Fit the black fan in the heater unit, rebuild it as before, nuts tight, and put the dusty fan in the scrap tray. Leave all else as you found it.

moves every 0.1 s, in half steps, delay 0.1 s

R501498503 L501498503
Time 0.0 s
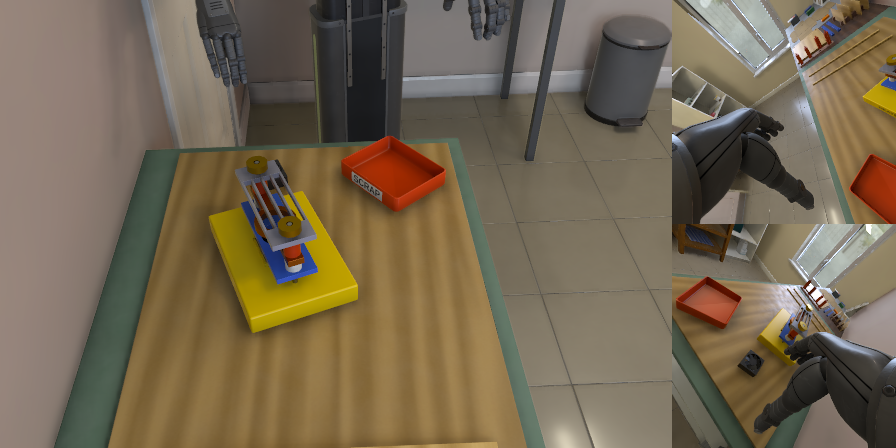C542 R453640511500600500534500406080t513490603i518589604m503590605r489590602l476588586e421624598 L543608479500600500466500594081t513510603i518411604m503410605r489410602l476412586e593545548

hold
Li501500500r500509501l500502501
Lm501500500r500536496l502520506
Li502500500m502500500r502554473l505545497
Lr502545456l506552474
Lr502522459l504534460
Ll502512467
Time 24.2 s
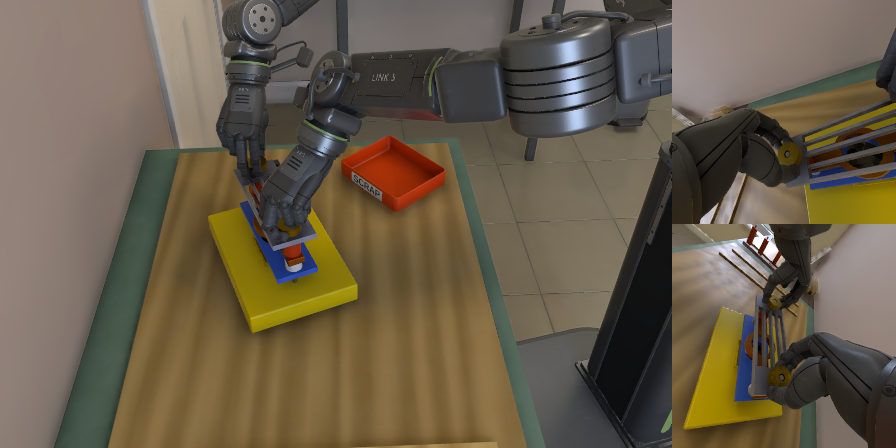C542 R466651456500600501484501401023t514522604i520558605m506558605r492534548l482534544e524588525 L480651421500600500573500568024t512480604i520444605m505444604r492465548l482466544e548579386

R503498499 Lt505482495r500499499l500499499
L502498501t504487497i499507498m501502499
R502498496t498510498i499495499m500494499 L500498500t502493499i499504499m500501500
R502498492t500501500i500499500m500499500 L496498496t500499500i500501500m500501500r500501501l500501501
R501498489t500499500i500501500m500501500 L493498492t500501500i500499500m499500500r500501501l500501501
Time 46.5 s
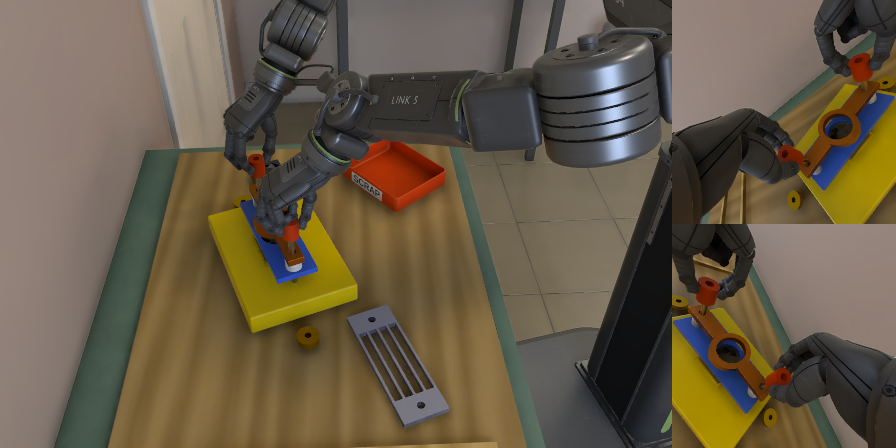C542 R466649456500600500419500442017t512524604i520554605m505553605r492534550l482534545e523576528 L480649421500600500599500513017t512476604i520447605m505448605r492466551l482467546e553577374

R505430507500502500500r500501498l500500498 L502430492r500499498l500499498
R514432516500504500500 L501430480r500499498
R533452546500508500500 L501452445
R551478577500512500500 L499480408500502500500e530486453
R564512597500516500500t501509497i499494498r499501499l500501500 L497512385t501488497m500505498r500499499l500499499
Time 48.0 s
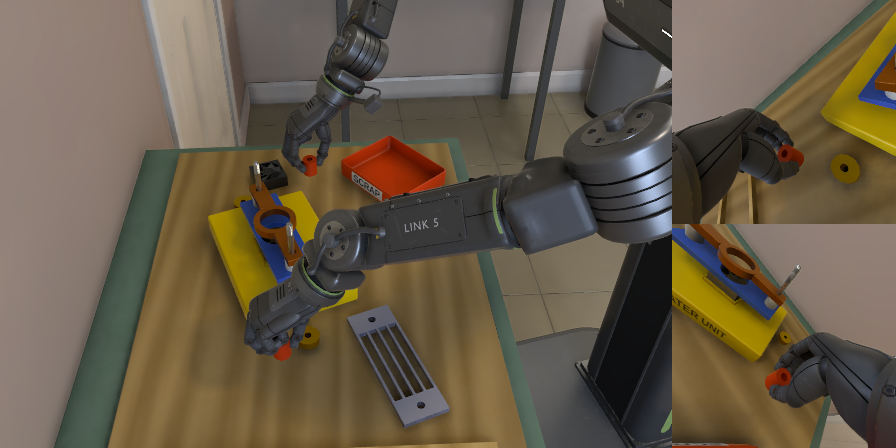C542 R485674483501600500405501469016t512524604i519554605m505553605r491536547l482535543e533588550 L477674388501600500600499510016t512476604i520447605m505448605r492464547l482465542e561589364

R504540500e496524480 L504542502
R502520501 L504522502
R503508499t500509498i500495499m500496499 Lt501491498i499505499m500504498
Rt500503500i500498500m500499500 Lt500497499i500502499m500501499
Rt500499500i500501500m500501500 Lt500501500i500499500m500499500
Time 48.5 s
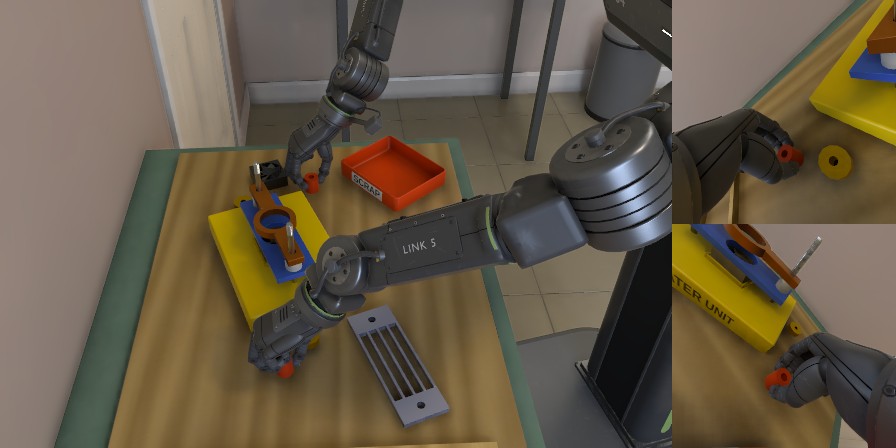C542 R485681483500600500405500470017t512524604i520554605m505553605r491536547l482535543e533593546 L477681388500600500600500510017t512476604i520447605m505448605r492464547l482465542e560596369

R503498499500498500500t500499500i499502500m500501500 L503498499500498500500t500501500i500499500m500499500
Rt500498500i500502500m500502500 Lt500502500i500498500m500498500
Rt500498500i500503500m500503500 Lt500502500i500497500m500497500
Rt501495500i500505500m500506500r500499501l500500501 L504498502t500506500i500494500m500493500r500501501l500500501
R502498501t501494500i500507500m500507500r500500503l500499503 Li500493500m500492500
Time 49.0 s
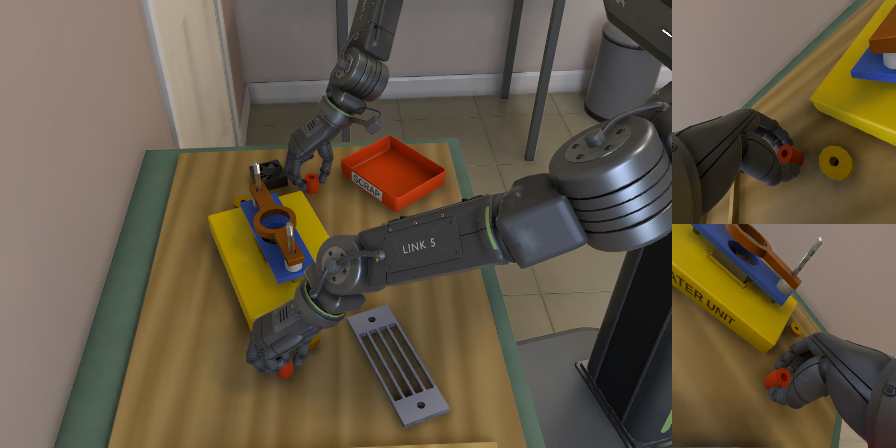C542 R485681483501600500405500469022t512521605i520557606m505556605r491536547l482535543e533593546 L477681388500600500599500511023t512479604i520444605m505445605r492464547l482465542e560596369

Rr500498505 Li500494500r500500504l500501503
Rr500499503l500498504 Lr500501503l501502505
Rr500498503l500500503 Lr500501506
R503496499r500499503 L503496499l500500503
R503480499r500499503l501500501 L503480499r500501504l500500502
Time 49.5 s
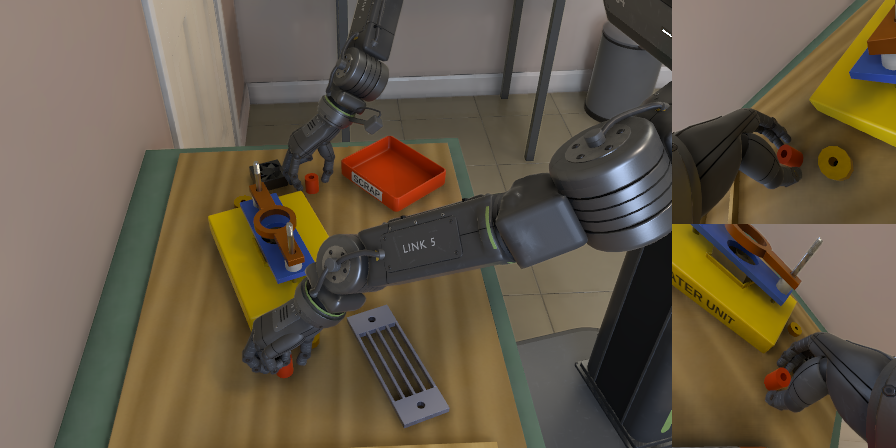C542 R485681483500600500405500469034t513516605i520563606m505563605r492534552l482533548e533593546 L477681388500600500599500511034t512484604i520437605m505437605r492466552l482467548e560596369

R503458499t500498500i500501500m500502500l500500501 L504458500t500502500i500499500m500498500e499470484
R500428500499494502500r500500502 L504426500l500500501e503450472
R501404498500490500500l500500501 L504402502l500500501e505436467
R498386495500484500500 L505384507e505428467
R494380486500482500500l501499501 L504378518500498500500e507428472
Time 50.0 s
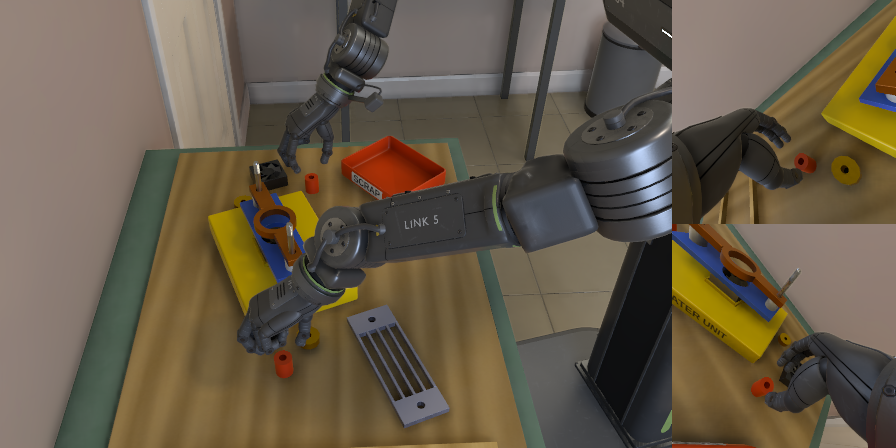C542 R484669483500600500406500466037t513514605i520564606m505565606r492533555l482533549e533587550 L477669388500600500599500511038t512486604i520436605m505435605r492467555l482467549e561588364

R483382467500480500500 L505382538e501436485
R471394450500478500500 L505394561e493442501
R456416427500476500500 L508418587500498500500e482458518
R445440412500478500500 L508442605e471472535
R441466403500480500500 L508468614e464484549
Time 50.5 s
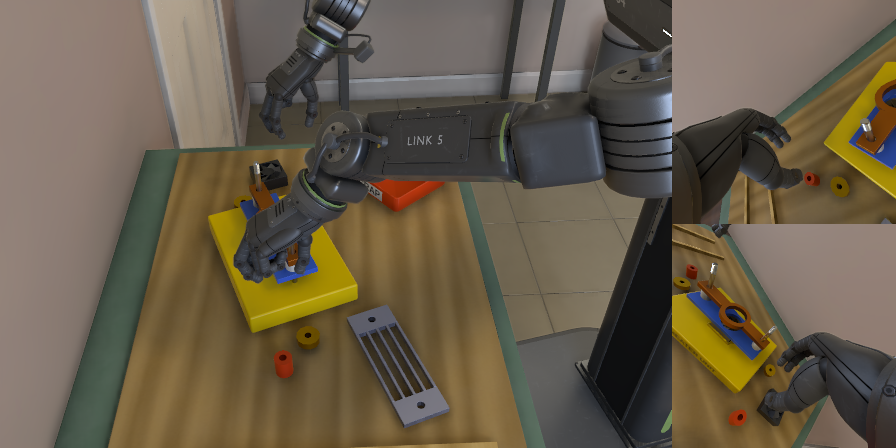C542 R478647474500600500412500452037t513514605i520564606m505565606r492533556l482533550e531573549 L478647399500600500599500512038t512486604i520436605m505435605r492467555l482467550e561575361

R443482404500484500500 L508486614
R453494419499486502500 L508496596
R466500438499490502500 L508500573
R482500464 L507500544
R493500483 L505500521500498500500
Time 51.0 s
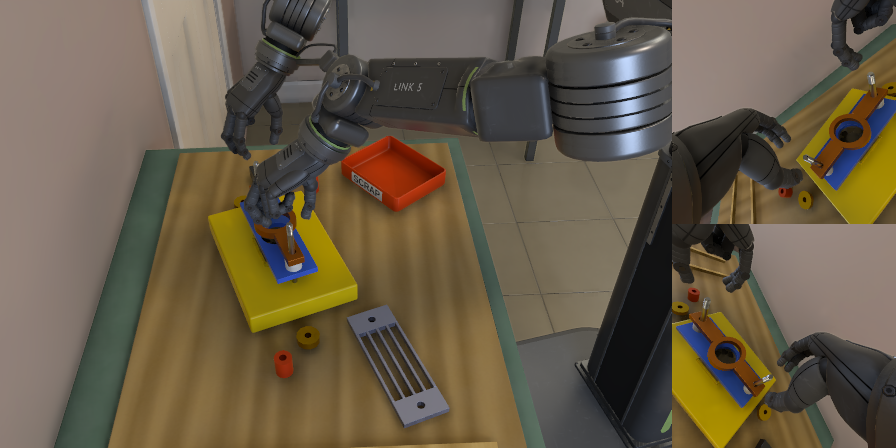C542 R467644457501600500418501442037t513514605i520564606m505565606r492533556l482533550e523571531 L480644419500600500599500512038t512486604i520436605m505435605r492467555l482467550e554573371

hold
hold
hold
R502514501 L503514499
R502532501 L503532499
R504556502e497532483 L503556499
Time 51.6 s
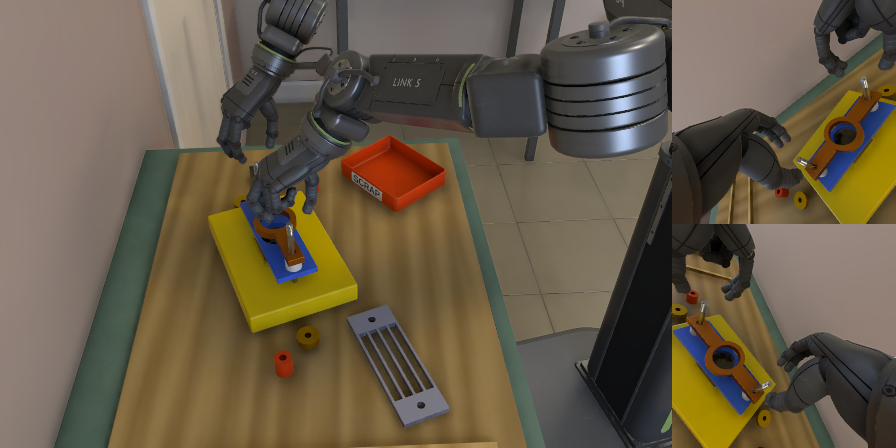C542 R466645456500600500418500442037t513514605i520564606m505565606r492533556l482533550e523572529 L480645421500600500599500513038t512486604i520436605m505435605r492467555l482467550e554574373

R503570499e499538479 L502570501
R503574499e500540478 L504572502
R503566499t500503500i500497500m500497500e500538478 L504566500t501497500i500503500m500503500
R504552500t500505500i500494500m500495500 L504554500t501495500i500505500m500505500
R504540500t500505500m500495500 L503540499
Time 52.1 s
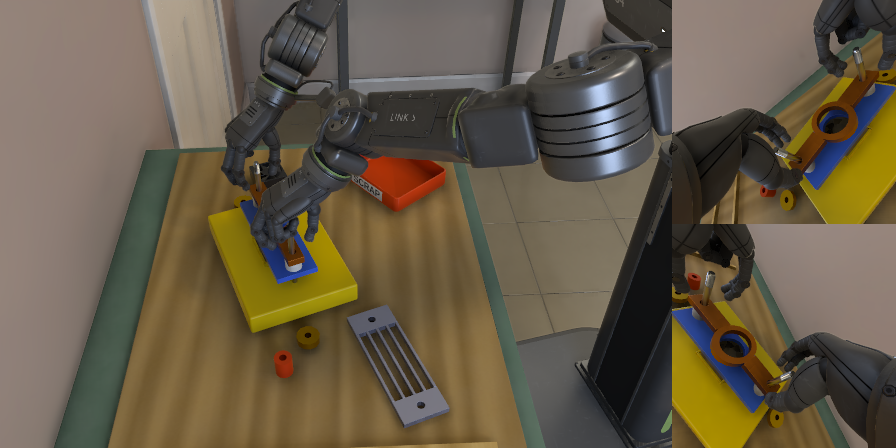C542 R466658456500600500418500442037t513515605i520564606m505564605r492533556l482533550e522579525 L480658421500600500599500513037t512486604i520437605m505436605r492467555l482467550e553582375

R504524502t500505500i500494500m500495500 L504526500t500495500i500505500m500505500
R504512502t500505500i500499500m500495500 Lt500496500i500505500m500505500
Rm500495500 Lt500496500i500505500m500505500
Rt500505500m500494500 Lt500496500i500499500m500505500
Rt500499500m500494500 Lt500501500i500499500m500505500
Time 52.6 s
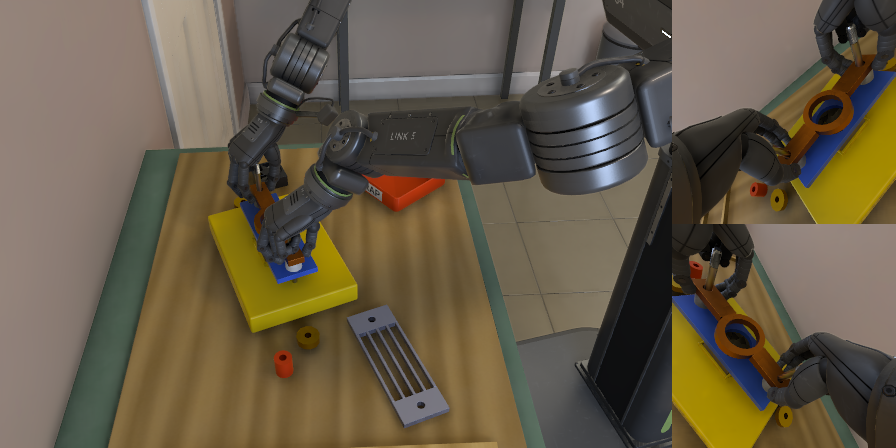C542 R466664456500600500418500442023t513521605i520559606m505556606r492533556l482533550e522583524 L480664421500600500599500513024t513479605i520443606m505444605r492467555l482467550e553586377

Rt500501499i500498499m500499499 Lm500505500
Rt500507498i500495499m500497498r500500499l500500499 Lt500496499i500505499m500502499
Rt501514496i500493498m500495497r500500497l500500498 Lt501489498i499507499m500504498r500499499l500500499
Rt501515497i499493499m500494498 Lt501483496i499509498m500506497r500500497l501500498
Rm500494498l501500498 Lm500507497
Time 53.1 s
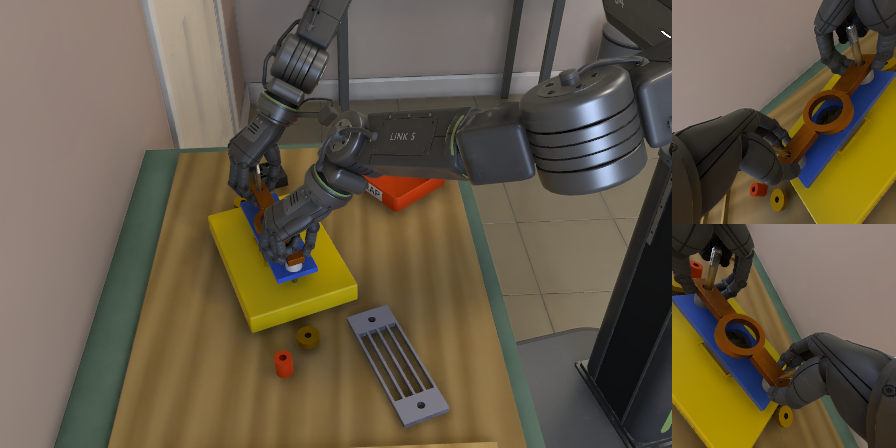C542 R466664456500600500418500442021t513522604i520557605m505554605r492533555l482533549e522583524 L480664421500600500599500513021t513479604i520443605m505446605r492466555l482467550e553586377

R503488499t501514496r500500498l501501498 L502488501i499509498m500508497r500500498l501500498
R503470499i499492498m500493497r500500498 L502470501r500500498l500500498e496476500
R503452499r500500498l500500498 L502452501r500500498e500468491
R504440500r500500498l500500498 L503440499m500507497r500500498l500500498e502462487
R504434500t501515496r500500498 L504434500e502462487
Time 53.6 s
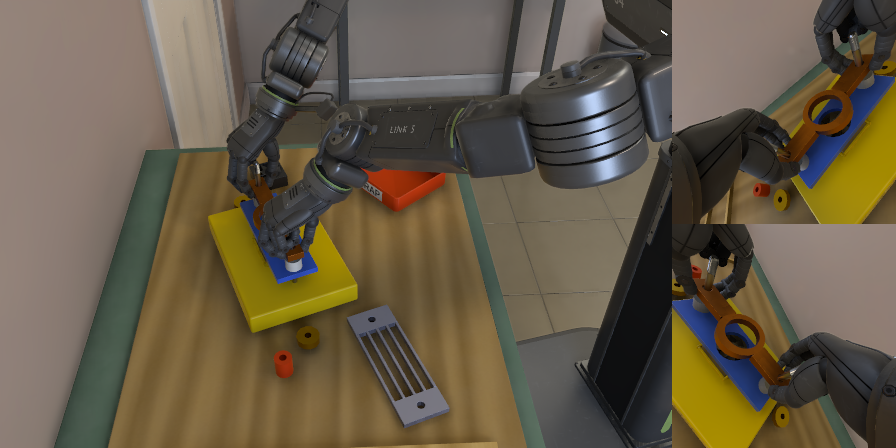C542 R466660456500600500418500442020t513523604i520557605m505554605r492533551l483533546e522581525 L480660421500600500599500513020t513478605i520443606m505447605r492466551l482467546e553583376

R505432498r500500498l500500498 L503432499r500500498l500499498
R504432500 L503432499
R504432500 L504430502
R518434504r500501499l500501499 L515434505r499499499l500499499
R539442515 L539442515
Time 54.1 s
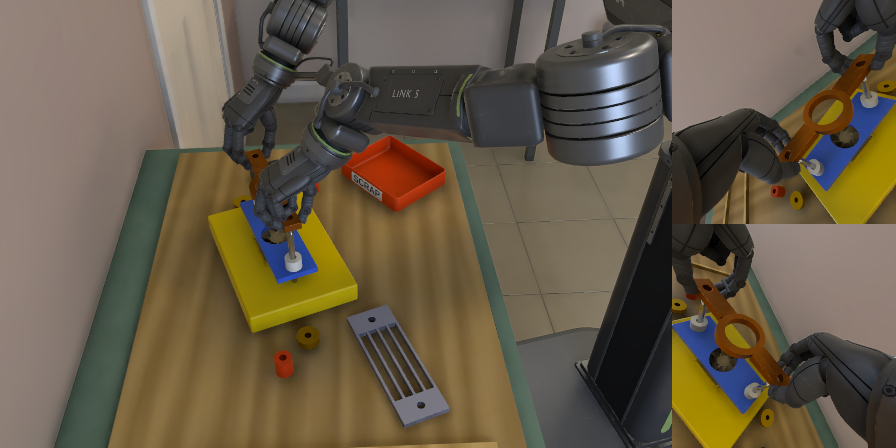C542 R466647456500600500418500442020t513523604i520557605m505554605r492533549l482533544e523573529 L480647421500600500599500514020t513478605i520444606m505447605r492466549l482466544e553575373

R567460527e515472550 L567460527e512470477
R593484537e522484564 L593484537e512482479
R608512543t500515495r499501499l500501499e526502569 L607512545r500499499l500500499e507496486
R610538544e524524563 L609536545501502498500
R600560541e522538549 L600560541e502514496
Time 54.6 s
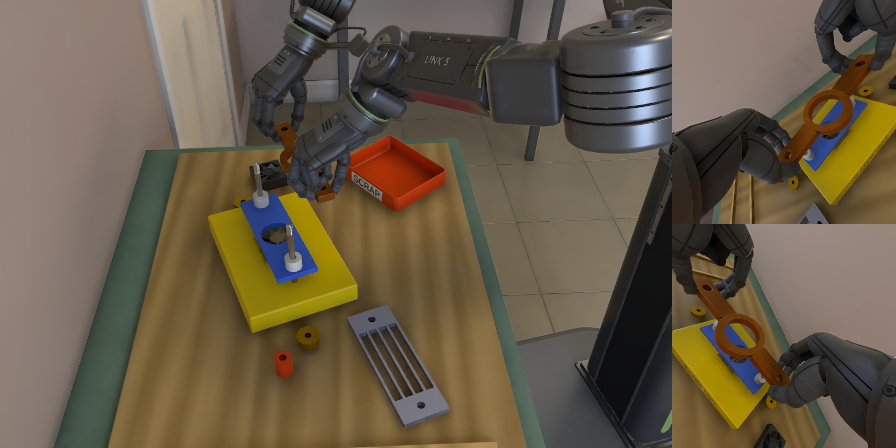C542 R480640461499600500418499442020t513523604i520557605m505554605r492534548l482534543e526568540 L494640426499600500599501513020t513478605i520444606m505447605r491465548l482465543e556570368

R588582535e518552536 L585582536e497556510
R567600527r500501499e512560517 L565600526e497574514
R547612517e506568501 L547612519e499586520
R530618511e503572486 L529618510e499580524
R518620504e503576477 L517620506e500576527
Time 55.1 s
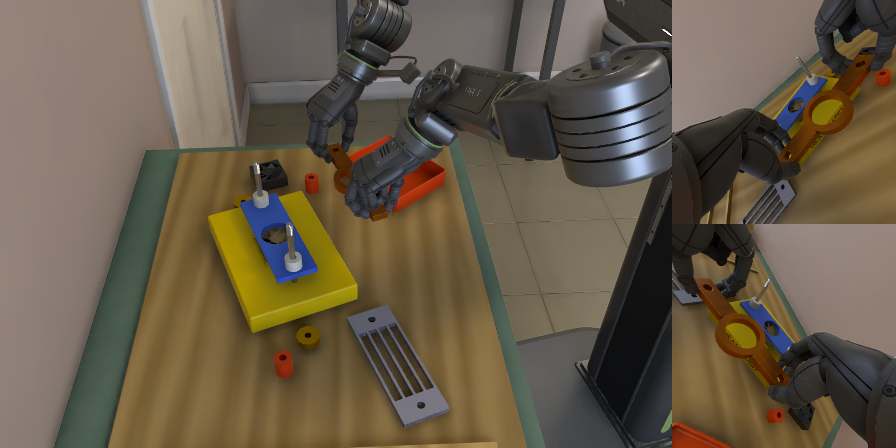C542 R496657468500600500418500442020t513523604i519557605m505554605r491535547l482535542e530579547 L510657433500600500599500513020t513478605i520444606m505447605r491465547l482465543e556581370

R511612501500500500500e503572472 L510612503e504572529
R505598498e503564472 L504598500e507566526
R504574500e503550477 L503574499t499485496m499506498r500499499e507550521
R503550499 L503552499e503532517
R503528499 L504530500e502518510
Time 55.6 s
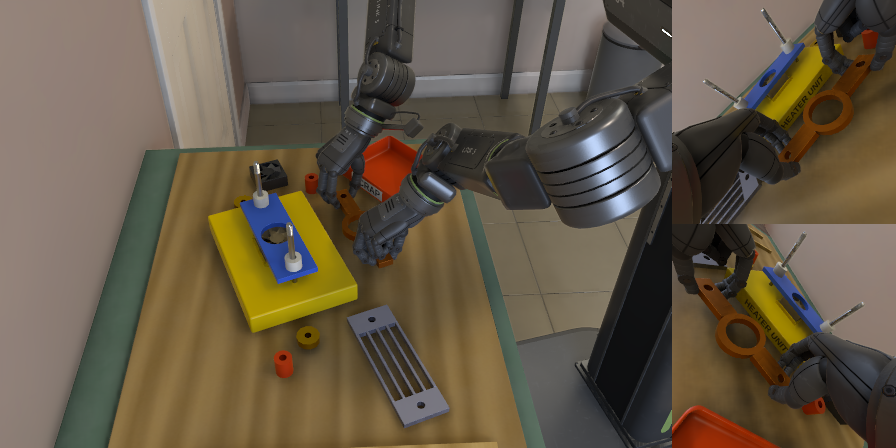C542 R498680469500600500418500443020t513523604i519557605m505554605r491536547l482535542e531593543 L512680433501600500599499513020t513478605i520444606m505447605r492465547l482465543e556595375

R503514499
Rt500507498i500496499m500497499 Lt500492498i500504499m500503499
Rt500501500i500501500m500500501 Lt501500500i501500500m501500500
R503502499500498500500t500499500i500501500m500501500 L501502498500498500500t500501500i500499500m500499500
Rt500498500i500502500m500502500 Lt500502500i500498500m500498500
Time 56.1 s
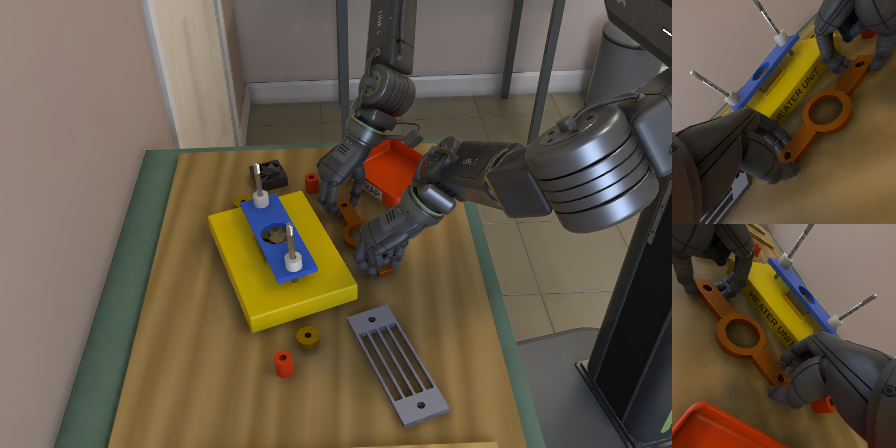C542 R498683469500600500418500443020t513522604i519557605m505554605r491536547l482535542e532596542 L512683434500600500599500513021t513478605i520443606m505447606r492464547l482465543e557598377

Rt500498500i500502500m500503500 Lt500502500i500497500m500497500
Rt500497500i500503500m500503500 L502502501t500503500i500496500m500497500
Rt500492500i500508500m500510500r500500501l500499503 Lt500508500i500492500m500489500r500501503l500501503
Rt500491500i500508500m500510500r500499505 Li500491500m500489500
Rt500491500i501508500m500510500r500499504l501498505 Lt500509500m500489500r500502506l501502505
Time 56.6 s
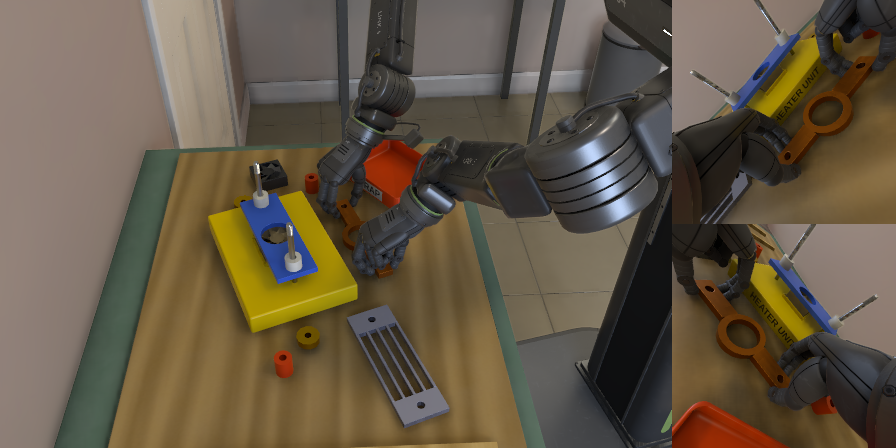C542 R498684468500600499419499442026t513520604i519560605m505558605r491536547l482535543e531596542 L512684434500600500599500513027t513481604i520440605m505442605r492464547l482465543e557598377

Rt500493500i501506500m500506500r500499506l500499502 Li500495500r500501503
R502498501m500504500l500500501 L504498497m501496500l500500503
R502480501t500498501i500500501m500501501r500499504l500500503 L504480497t500501500i500500499m501499500r500500504l500500503
R500456500t500505500i500498500m500499500 L502456496t500493500i500502500m500502500r500500503l500500502
R500420500t501512499i499494499m500495499r500500499l501500501 L501422498t501486498i500506499m500506499r500500501l501500500
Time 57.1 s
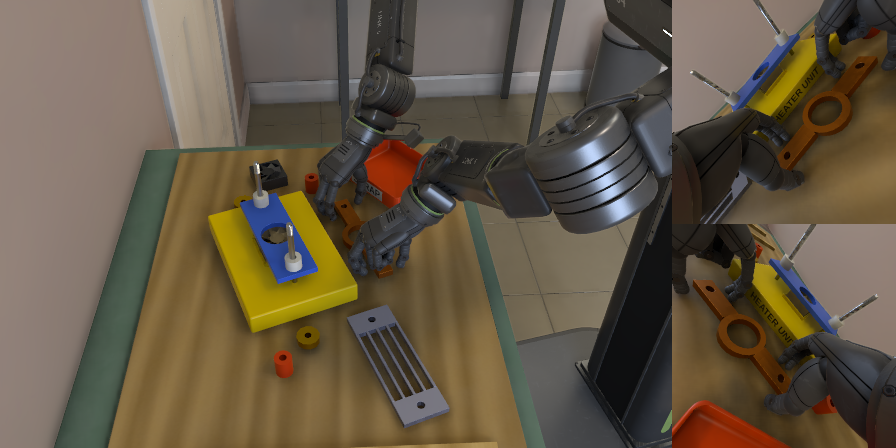C542 R498683469500600500419500442044t513511604i520569605m505568605r491534554l481534547e532595542 L512683434500600500599500513044t513489604i520433605m505432605r492466553l482467549e557598377

R503394499t501517497i499492499m500493498l501500498e492430521 L503394499t501482497i499508500m500508499r500500498l501500498e492434476
R499376497t500499500i500500501m500500501r500500501l501500501 L499376497t500501500i500500501m500500501r500500501l500500501e493420474
R490370493t499494501i501500501m500500501l500500501 L489370495i500499501m500500501l500500501e495414475
R470376485r500500502 L470376485t499510502r500500502e498414477
R447386476l500500501 L447386476
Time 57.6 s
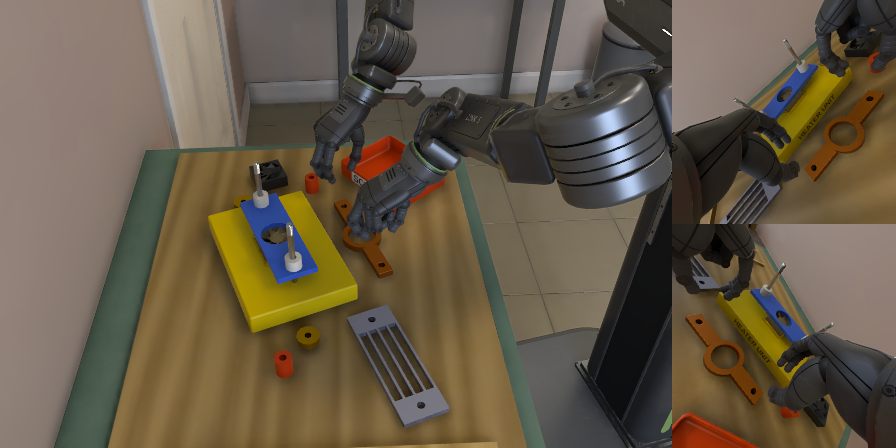C542 R498662468499600499419499442032t513519604i520564606m505564605r492534555l482533549e531582547 L511662433500600500599500514031t513480604i520437606m505436605r492466555l482467550e556584371

R421410465 L421410465
R403434456 L403434456
R392462453 L392462453e492480512
R393482451 L392482453e488494521
R407494458 L409494459e486500524
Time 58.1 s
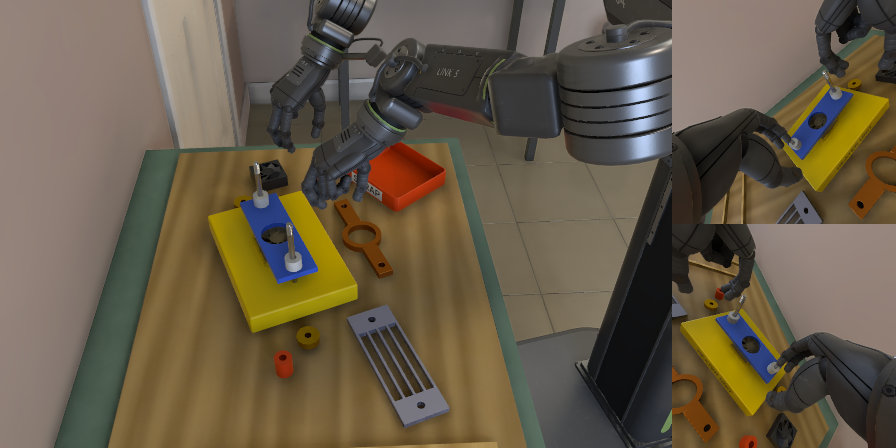C542 R481645462500600500419500442035t512516604i520563606m505564605r492534556l482533550e526570540 L495644427501600500599499513035t512485605i520437606m505437605r492466555l482467550e555573369

R430500470 L431500468
R460500482 L460502482
L482500491
hold
hold
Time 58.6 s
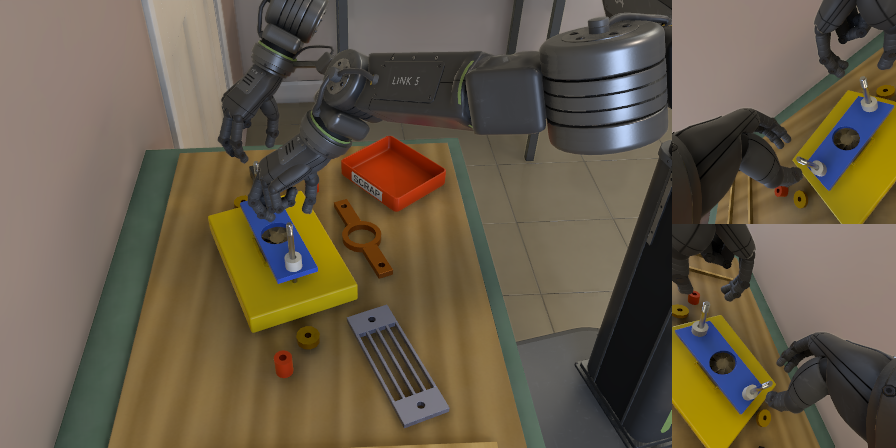C542 R466644456500600500419500442035t512516604i520563606m505564605r492534556l482533550e523570529 L480644421500600500599499513035t512485605i520437606m505437605r492466555l482467550e553573373

hold
hold
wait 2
L504500502
hold
hold
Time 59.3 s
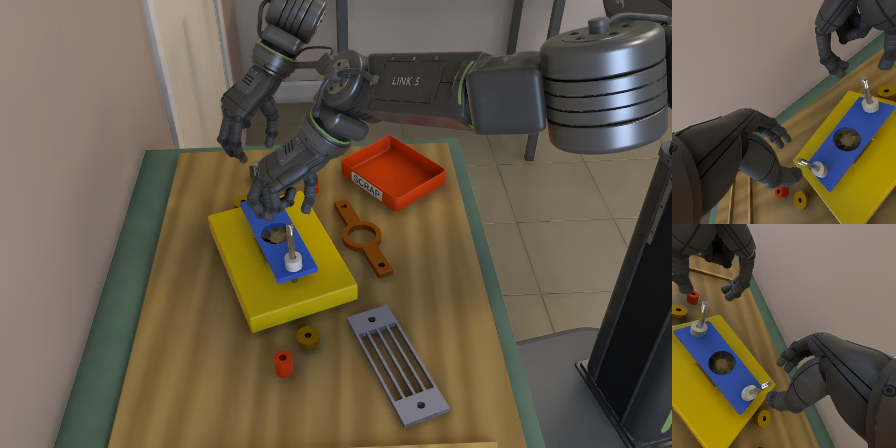C542 R466644456500600500419500442035t512516604i520563606m505564605r492534556l482533550e522570529 L480644421500600500599500513035t512485605i520437606m505437605r492466555l482467550e553573373

L503500499
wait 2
R503518499 L503516499
R503538499 L504536500
R503564499 L504564500
R504580500e498544477 L504580500
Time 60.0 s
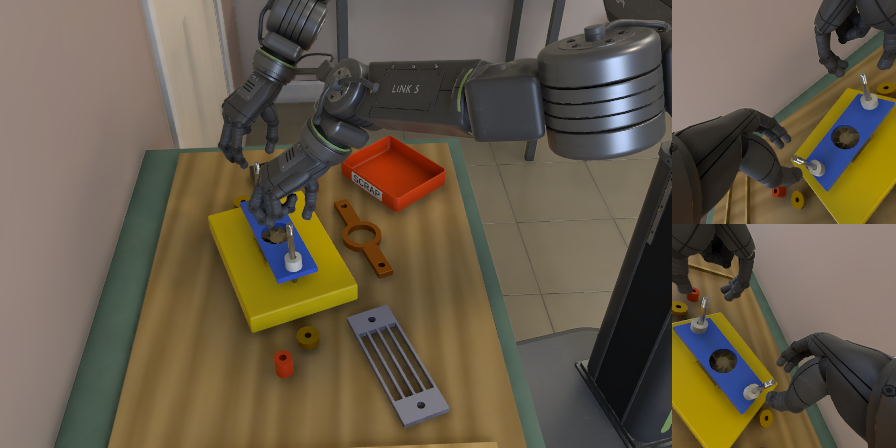C542 R466648456500600500419500442035t512516604i520563606m505564605r492534556l482533550e522572528 L480648421500600500599500513035t512485605i520437606m505437605r492466555l482467550e553575373

R504584502 L503584499
R504578502t500503500i500496500m500497500 L504576500t500495500i500504500m500503500
R504564500t500505500i500494500m500495500 L504562500t500493500i500506500m500505500
R504548500i500494500 L504548500i500506500m500505500e498528517
R504528500t500504500i500494500m500495500 L503528499t500494500i500506500m500505500
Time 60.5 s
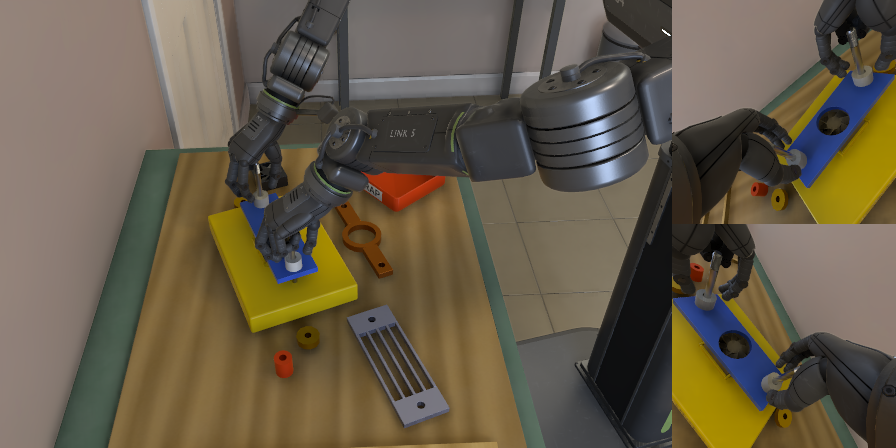C542 R466664456500600500419500442028t512519604i520559606m505560605r492534556l482533550e522582524 L480664421500600500599500513027t512480605i520441606m505440605r492466555l482467550e553585377

Rt500504500i500494500m500495500 Lt500495500i500506500m500505500
Ri500494500m500495500 Lt500495500i500507500m500505500
Rt500504500i499493500m500495500 L503500499t500501500i500502500m500506500
Rt500504500i499499499m500495500 Li500501499m500506499
Rt501502500i499496499m500499500 Lt501494498i500505498m500501499
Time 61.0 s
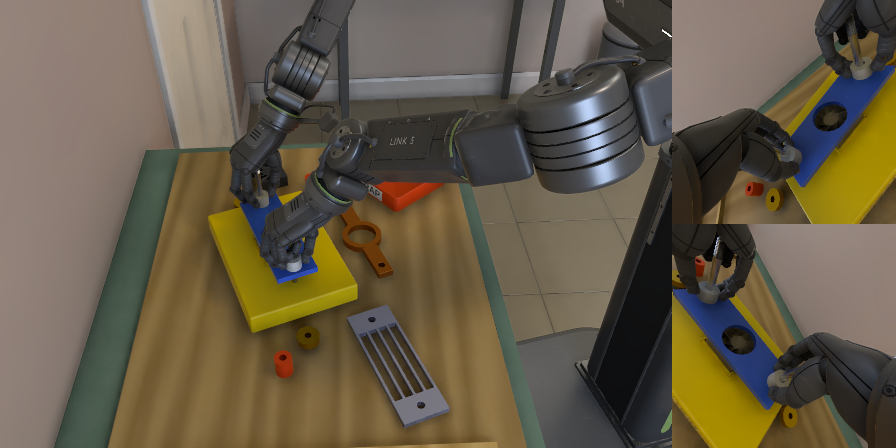C542 R466667456500600500419500442018t512522605i520553606m505554606r492534556l482533550e522584523 L480667421500600500599500513019t512478605i520446606m505447606r492466555l482467550e553587378

Rt501507498i499494498m500498498r500500499l500500499 L504500502500502500500t501487497i499507498m500501498r500500499l500500499
Rt501508498m500497498r500500497l500500498 Lt501486497m500502499r500500497l500500498
Lt501488497m500503499l501500498
Rl501500498 L503498499i499507498l501500498
R502488501r500500498l501501498 L503488499i499508498m500505498r500500498l501500498
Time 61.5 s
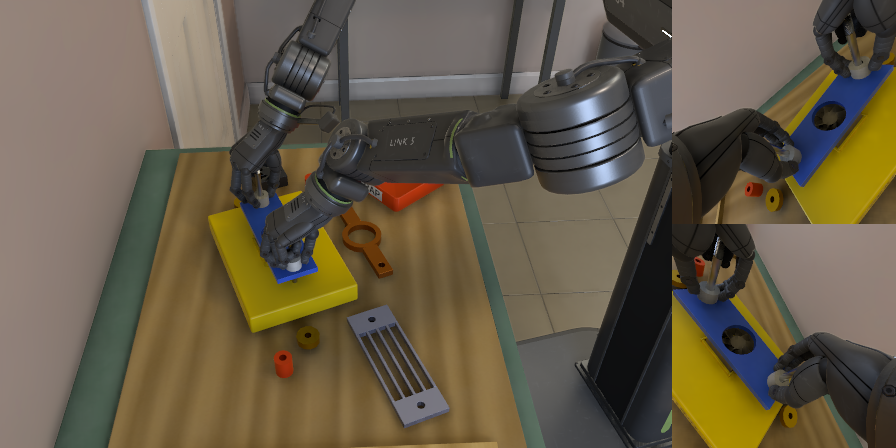C542 R466667456500600500419500442017t513523604i520553606m505554605r492534553l482533548e522584523 L480667421500600500599500513017t512475605i520446606m506446605r492466553l482467548e553587378

R504470502r500500498 L503472499t502489497r500500498
R504450500 L503454499r500500498l500500498
R504436500r500500498l500500498e495458506 L503440499r500500498l500500498
R504430500 L504434502t503488497r500500498
R504428502 L503432499r500500498l500500498
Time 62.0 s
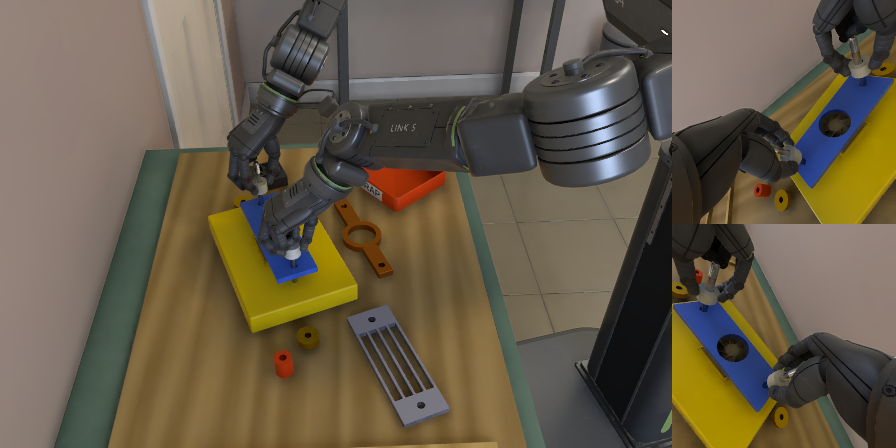C542 R466659456500600500419500442017t513523604i520553606m505554605r492534551l482534546e522580525 L480659421500600500599500513016t512475605i521447606m506447605r492466550l482467545e553583376

R504428500r500501498l500500498 L503434499i498508498r500499498l500499498e501462489
R504428500 L503434499m499505498e499460493
R506426505 L504432502t502487496i498509497e502456492
R508424511500502500500 L506430501
R520436537503504499500t500507498r500501499l500501500 L526436502r499499499l500499500
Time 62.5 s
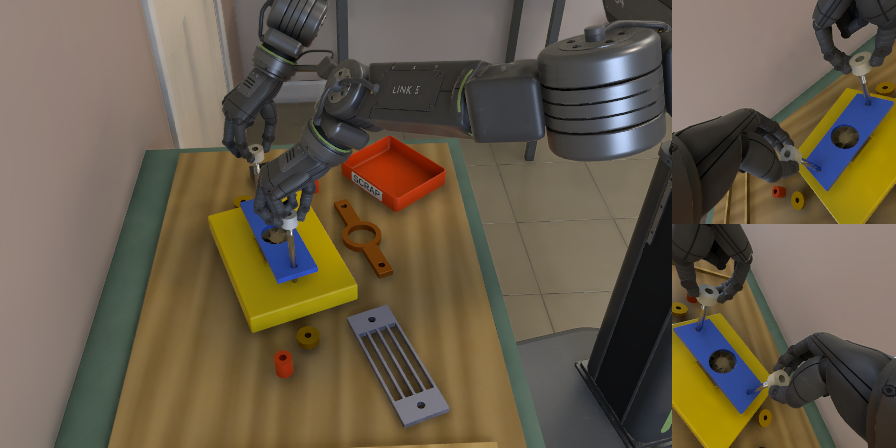C542 R467644456500600500419500442017t513523604i520552606m505554605r492535548l482534543e522571529 L480645421500600500599500513016t512476605i520447606m505447605r492465548l482466543e553575373

R538460572503508499500 L558450500t502486496
R553486605500512500500 L591472501
R562500622500514500500t501509498i499494498e549496612 L617492503r500499499e534486450
R565512629500516500500t501511497i499493497m500496498r500501499e558504612 L630512504500502500500e536498451
R566522627501516498500i499493498e565510606 L631530503e534510454
